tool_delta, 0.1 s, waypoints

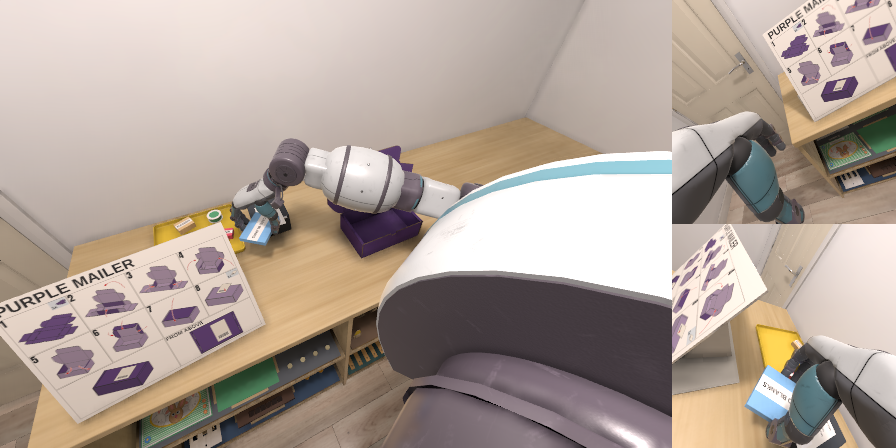R -224 573 532, -1 100 2, -98 -2 20, 72, tips 22 11 153, 30 103 154, 6 103 155. L -552 615 -90, 0 100 0, 58 0 -82, 90, tips 21 -3 153, 30 -113 155, 5 -113 154. Base. Head -50 47. Camera 714, 0 73 69, 100 0 0

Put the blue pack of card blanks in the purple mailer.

R504423501502501504486t500513499i500492500m500493499 L500500500501501500499t500500500i500500500m500500500 B500500500 E501500
